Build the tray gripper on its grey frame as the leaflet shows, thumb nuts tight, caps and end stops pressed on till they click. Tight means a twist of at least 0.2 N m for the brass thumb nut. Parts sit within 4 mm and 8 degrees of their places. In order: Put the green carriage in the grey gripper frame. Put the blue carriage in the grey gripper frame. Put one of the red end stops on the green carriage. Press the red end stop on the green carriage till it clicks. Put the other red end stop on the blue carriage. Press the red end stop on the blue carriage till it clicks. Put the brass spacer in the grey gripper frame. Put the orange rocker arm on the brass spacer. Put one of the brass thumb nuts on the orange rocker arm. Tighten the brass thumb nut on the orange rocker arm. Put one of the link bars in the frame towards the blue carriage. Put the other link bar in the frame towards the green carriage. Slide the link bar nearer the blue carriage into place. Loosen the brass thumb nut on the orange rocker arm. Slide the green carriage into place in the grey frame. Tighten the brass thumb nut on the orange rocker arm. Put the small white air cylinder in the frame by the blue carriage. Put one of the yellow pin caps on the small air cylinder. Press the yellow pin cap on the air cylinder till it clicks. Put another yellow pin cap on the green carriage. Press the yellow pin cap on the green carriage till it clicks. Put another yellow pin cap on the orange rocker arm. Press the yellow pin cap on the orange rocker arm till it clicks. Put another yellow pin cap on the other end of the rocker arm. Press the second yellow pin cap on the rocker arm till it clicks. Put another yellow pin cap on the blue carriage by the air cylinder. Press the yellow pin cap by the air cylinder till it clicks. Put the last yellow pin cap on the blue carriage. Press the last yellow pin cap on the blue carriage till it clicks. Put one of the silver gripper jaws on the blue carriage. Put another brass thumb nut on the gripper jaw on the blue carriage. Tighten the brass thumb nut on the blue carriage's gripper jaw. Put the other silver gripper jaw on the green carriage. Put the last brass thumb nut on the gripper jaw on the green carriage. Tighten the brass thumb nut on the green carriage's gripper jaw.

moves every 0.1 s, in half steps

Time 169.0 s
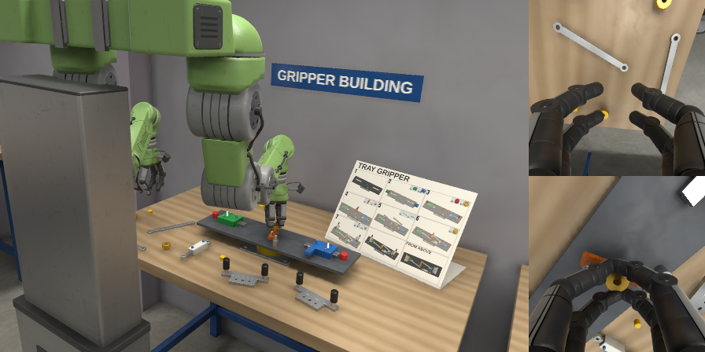C519 R513645566500600499510499401000t519493647i518500645m482508647r482500644e496584491 L404628592500600500455500411030t519523646i518477646m482477646r482523647e402593520

R502498499500606500500
R502496499500606500500r500513493
R500496496500606500500
R498498496500606500500m500478489
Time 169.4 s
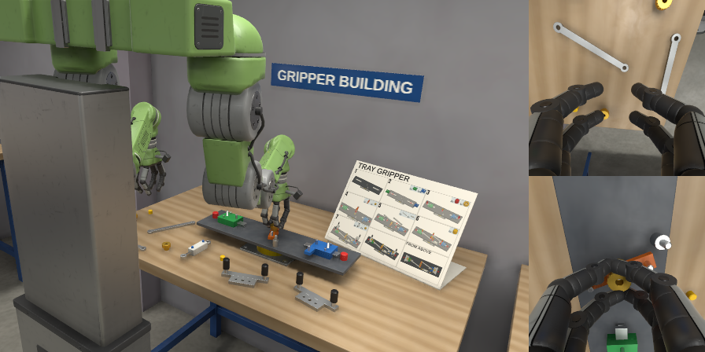C519 R513645566500600500437500422000t519490648i518499644m482510647r482502643e496586491 L405628593500600500454500411030t519523646i518477646m482477646r482523647e402593520

R498498496500606500500
R497498499500606500500r500510494
R497498499499606498500
R498498501500608500500t500521491
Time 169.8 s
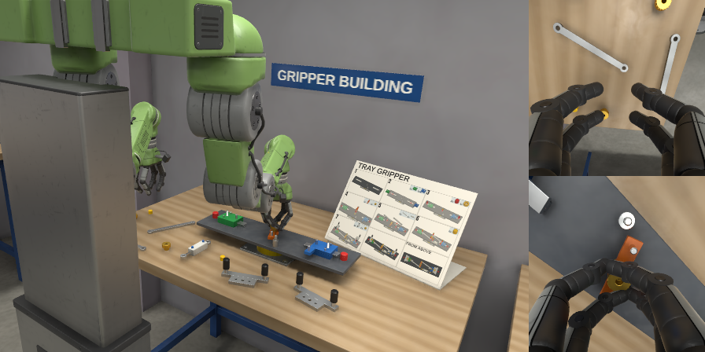C519 R514644566501600500401501487000t519487649i518495643m482513648r482505642e496588491 L405628592500600500454500411030t519523646i518477646m482477646r482523647e402593520

R496504500498608501500t500515494i500498498m500481492r500500499
R493508499498608501500t500509496i500505501m500493497r500495501
R489506500499606503500t500509497r500496501
R492506501500606500500t500508497i500506502m500496498r500497501
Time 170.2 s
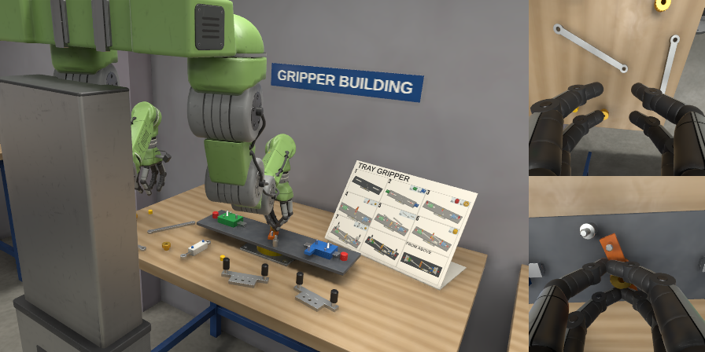C519 R514644565500600500422500562000t519486648i518495642m482508647r482497644e496590491 L405628592500600500454500411030t519523646i518477646m482477646r482523647e402593520

R493504505500604500500r500499500
R496506506500604500500m500496498
R498506505500606500500t500508497i500507503
R501506502499606498500
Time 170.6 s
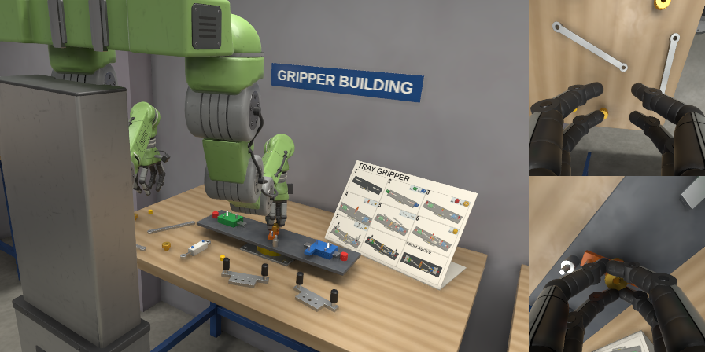C519 R513644566499600499488501599000t519486648i518495641m482509647r482496644e496591492 L404628592500600500455500411030t519523646i518477646m482477646r482523647e402593521

R502506499501606497500
R501506497500604500500t500507497i500507503
R500506496500604500500t500507497
R498508494500602500500t500508497i500502502m500492497r500501500
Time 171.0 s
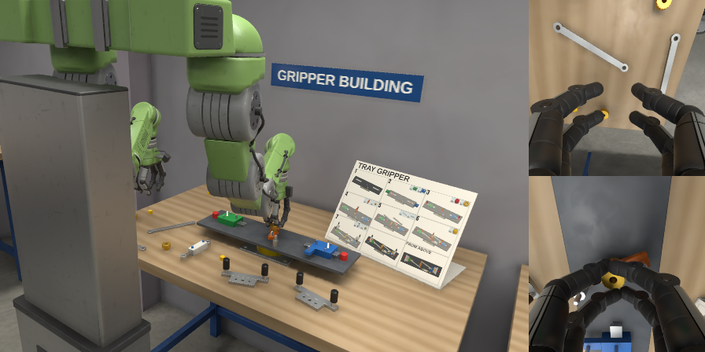C519 R513643567500600500561500579000t519488647i518500642m482510647r482499643e496592492 L404628592500600500455500411030t519523646i518477646m482477646r482523647e402593520

R498508494500566500500t500513495i500493497m500484493r500508497
R496506495498526501500t500516493i500486493m500477489r500511495
Ri500486493
Rt499516493
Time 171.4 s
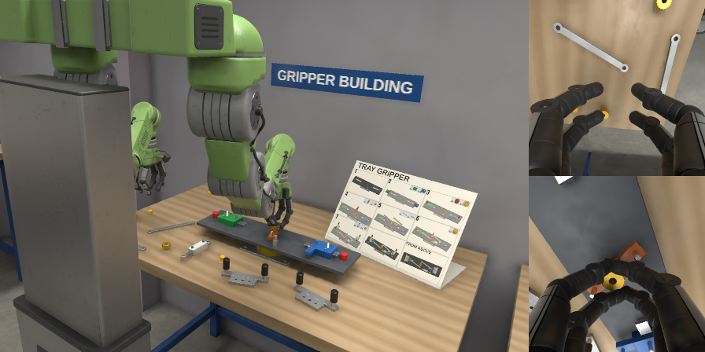C519 R514644567500600500582500557000t519491647i518501643m482511647r482502641e496593492 L405628592500600500455500411030t519523646i518477646m482477646r482523647e402593520

Rr500510496
Rt499511495i500492497m500482492r500504499
Rt500501498i500505502m500495497r500492503
Rt500493499i500515503m500504499r500482505
Rt500493499i500516503m500505499r500481505
Rr500478506
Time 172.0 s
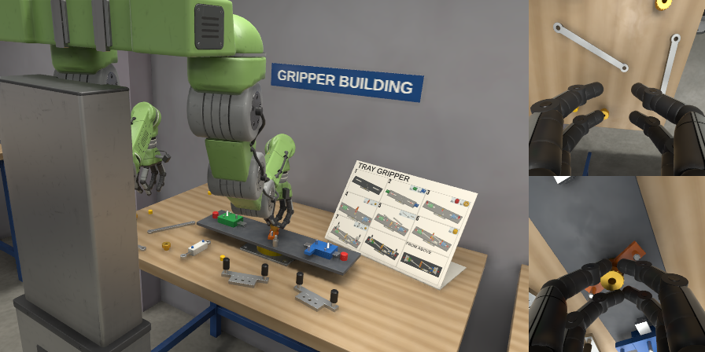C519 R514644567500600500582500558010t519486646i518511646m482514647r482500640e496593492 L405628592500600500455500411030t519523646i518477646m482477646r482523647e402593520

Rt500497501r500476508
Ri500503501r500474508
Rr500473508
Rr500488503
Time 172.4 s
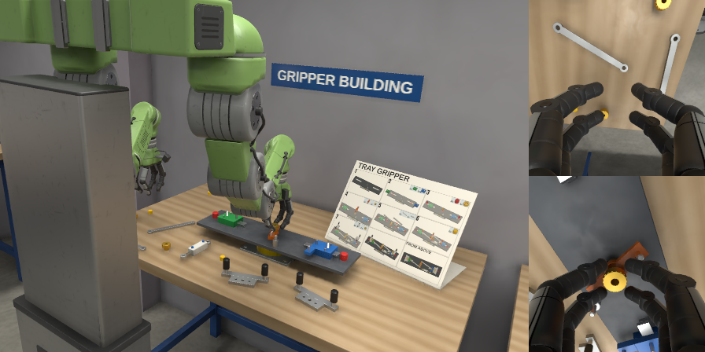C519 R513644566500600500582500558018t519483647i518516646m482516647r482479647e496593492 L404628592500600500455500411030t519523646i518477646m482477646r482523647e402593520

Rr500499501
Rr500502500
Rr500504500
R502498495i500502501r500504500
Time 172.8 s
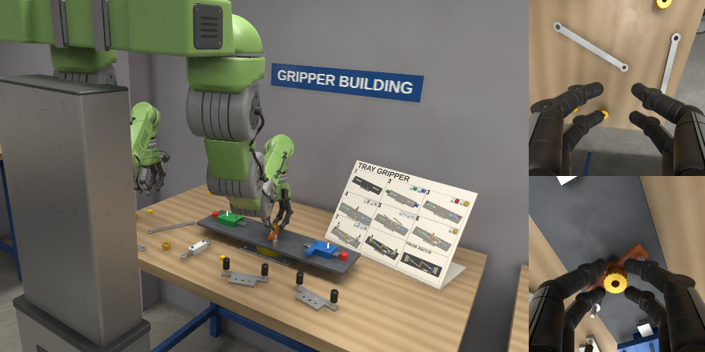C519 R513644567500600499582501558017t519483647i518516646m482516647r482479648e496593492 L404628592500600500455500411030t519523646i518477646m482477646r482523647e402593520

R500478496r500504499
R501458497
R499452498r500502499
R499458498i500499500
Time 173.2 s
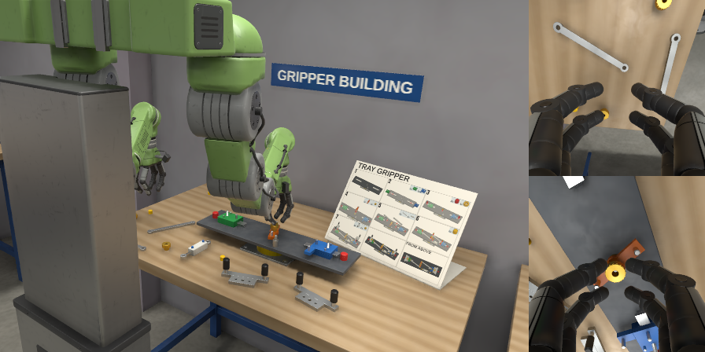C519 R513638566500600500582500558019t519483647i518517647m482516647r482482647e496591493 L404628593500600500455500411030t519523646i518477646m482477646r482523647e402593520

R499474498
R501490497
R501498497500500500500
hold
Ri500501500
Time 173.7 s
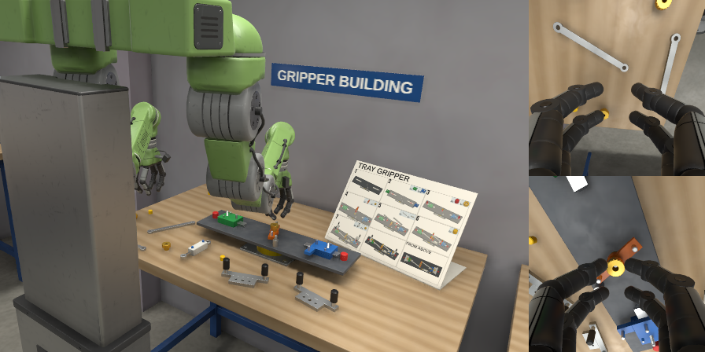C519 R513635567500600500582500558018t519483647i518516647m482516647r482483647e496590493 L404628593500600500455500411030t519523646i518477646m482477646r482523647e402593520

R500500496t500494502i500507502m500507502r500494502
Rt500477505i500525505m500525505r500476505
Rt500459503i500543503m500544503r500458503
Rt500452498i500548498m500549498r500454498
